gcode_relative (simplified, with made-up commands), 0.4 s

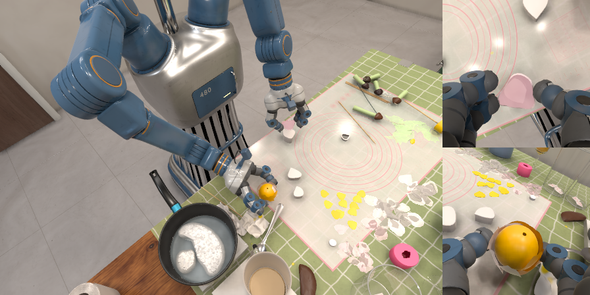R 560 -146 58, 88 34 -33, 43 -87 25, 66, tips 0 -33 115, 15 78 110, -16 32 118. L 471 41 101, 35 -7 -94, -46 -88 -11, 35, tips 0 29 116, 15 -27 117, -15 -29 117. Camera 781 -370 681, -53 29 -80, 64 75 -15

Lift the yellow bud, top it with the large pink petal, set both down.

T1 G91 G1 X-0.7 Y6.2 Z31.9 A-0.3 B-0.2 C7.4 S50.7
T2 G91 G1 X17.1 Y-22.5 Z32.8 A0.5 B0.3 C-16.6 S30.9
